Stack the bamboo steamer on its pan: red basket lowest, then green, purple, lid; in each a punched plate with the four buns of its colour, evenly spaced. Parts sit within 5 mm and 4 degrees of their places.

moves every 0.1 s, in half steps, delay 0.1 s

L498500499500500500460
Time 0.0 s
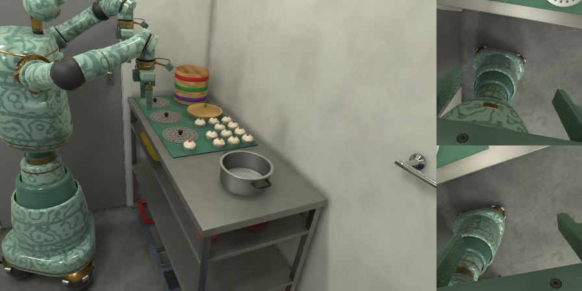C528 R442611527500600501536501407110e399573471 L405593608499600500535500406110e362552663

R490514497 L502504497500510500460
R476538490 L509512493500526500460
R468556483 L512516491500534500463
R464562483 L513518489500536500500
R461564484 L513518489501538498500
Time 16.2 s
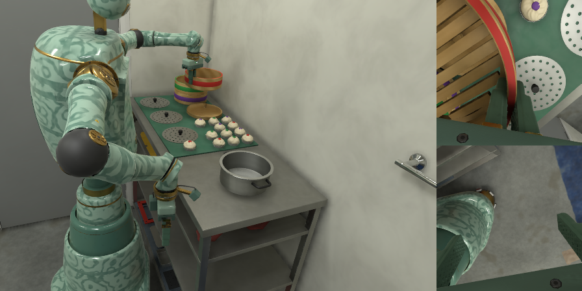C528 R475673431500600500521500402110e442581380 L476629650499600500436500423007e403579652

L527502391500524500500e544508493
L527504391500524500500e553512489
L526508390498524499500e557510487
L525510391499524497500e561510483
L525512394499524497500
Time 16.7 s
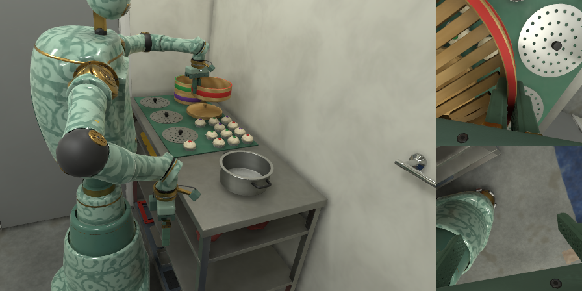C528 R475674431500600500521500402110e442581380 L484631620499600500420499440007e417582649

L526516392500524500500
L525518394500524500500
L527518395499524497500
L525520394499524497500
L524518396499524497500
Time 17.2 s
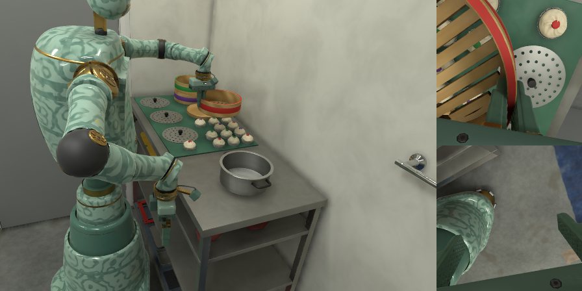C528 R475673431500600500521500402110e442581380 L492637590499600500408499460007e437586640

L526518397499524497500
L527518395501522498500
L527518395499522497500
L527518395499524497500
L524518396499524497500
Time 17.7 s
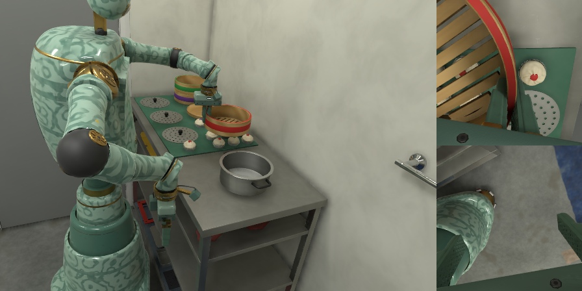C528 R475674431500600500521500402110e442581380 L499642561499600500402499482007e457590622

L525516399499522497500e544526414
L522514411499520497500
L518512430499516497500
L512506460
L504500489499502497500
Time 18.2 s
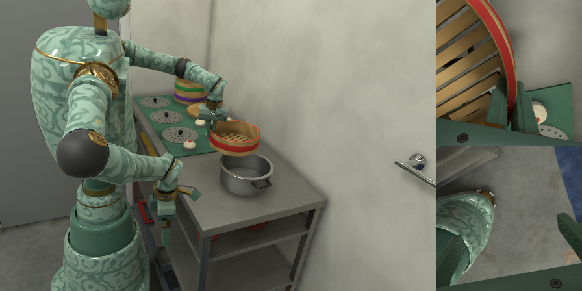C528 R475674431500600500521500402110e442581380 L505647537498600500400498501007e469595600

hold
hold
hold
L499498502499500497500
L499498502 B501496500
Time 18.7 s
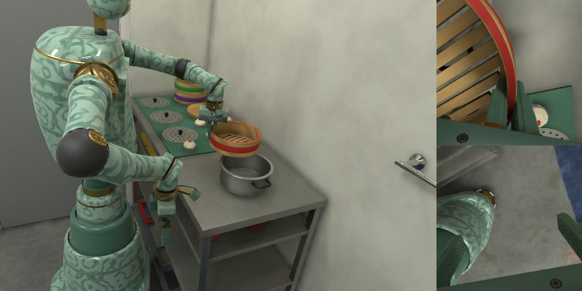C528 R475674431500600500521500402110e442581380 L506647537499600500400499501007e469596598

B504486499
B508473497
B510463496
B511459496
B511460496
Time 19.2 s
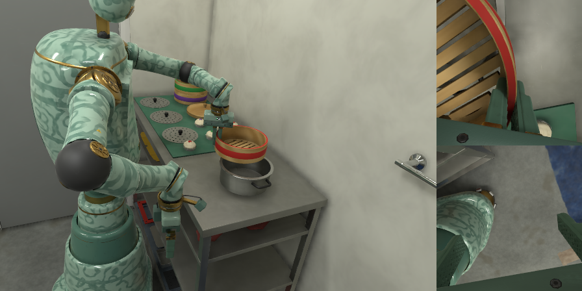C528 R481674418500600500520500402110e446581369 L512647523500600500400500502007e475596588

B509468497
B506480498
hold
hold
hold
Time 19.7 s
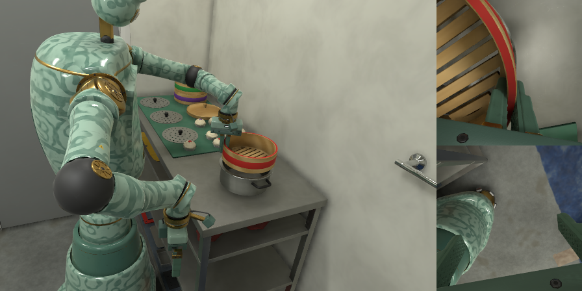C528 R486674406500600500519500402110e452581356 L518647512500600500400500503007e482596574

hold
hold
hold
hold
hold
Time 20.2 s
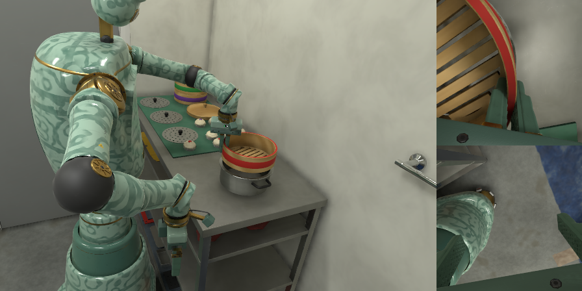C528 R486674407500600500519500402110e452581356 L518647512500600500400500503007e482596574

hold
L500512500501498498500
L501526503501496498500
L501528503
L499524502
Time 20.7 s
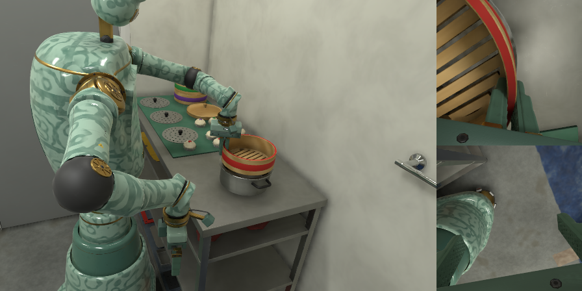C528 R486674407500600500519500402110e452581356 L518651512500600500400500501007e482598574

L498514499
L500502500
hold
hold
L498498499500500500524
hold
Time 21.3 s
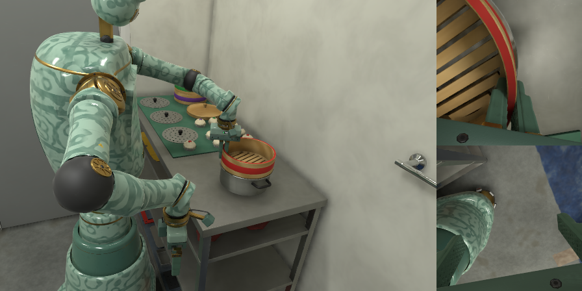C528 R486674407500600500519500402110e452581356 L518654512500600500400500501007e481600574

hold
L499500502
L499494502
L499460502
L499424502
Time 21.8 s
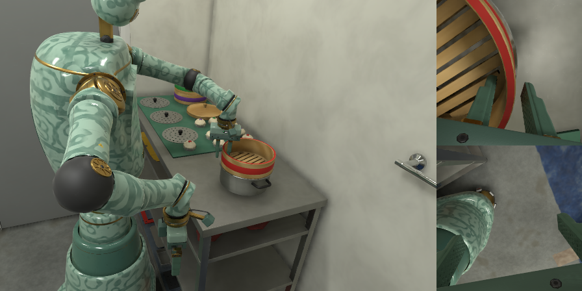C528 R486674407500600500519500402110e452581356 L518652512500600500400500501031e481600574

L497406505500498500500
L490402513500494500500
L480420534500482500500
L467446555501472503500
L462482568501468503500e470480566
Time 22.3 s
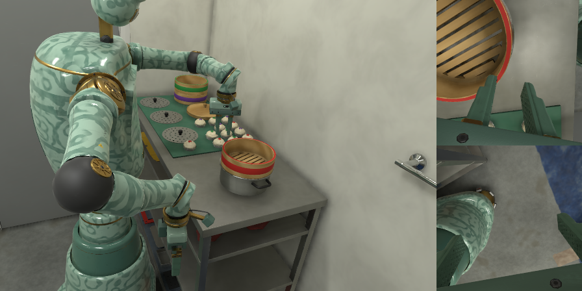C528 R486674407500600500519500402110e452581356 L515629517501600500400501492031e482582580

L460512572499464502500e462504573
L460528572499464502500e457512570
L460534572501464503500e454512566
L460536572501464503500e449514563
L458536571499464502500e443518561
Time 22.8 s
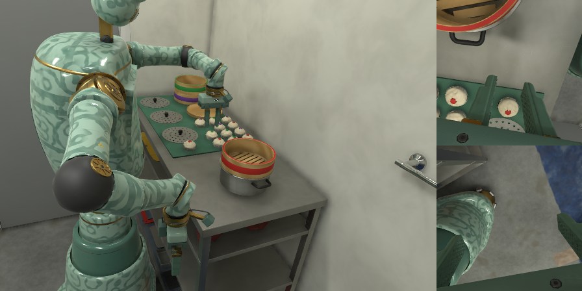C528 R486674407500600500519500402110e451581356 L504634537500600500409500459031e472582599

L461534570500464500500
L460536572502464501500
L461534570499464502500
L461534570499464502500
L461534570500464500500
